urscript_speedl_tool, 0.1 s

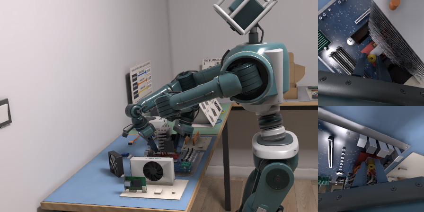R -65 589 1708, 37 92 13, -35 1 94, 20. L 36 590 1685, -36 92 -13, -35 0 94, 24. Base. Camera 638, -2 22 97, 100 8 0

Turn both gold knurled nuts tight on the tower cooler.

speedl(in_tool([-0.002, 0.014, 0.003, 0.84, 0.01, 1.97]), a=5) # right
rq_move(221) # right
speedl(in_tool([-0.006, -0.001, 0.002, -0.78, -0.03, 1.90]), a=5) # left
rq_move(219) # left
set_base([0.000, 0.000, 0.00])
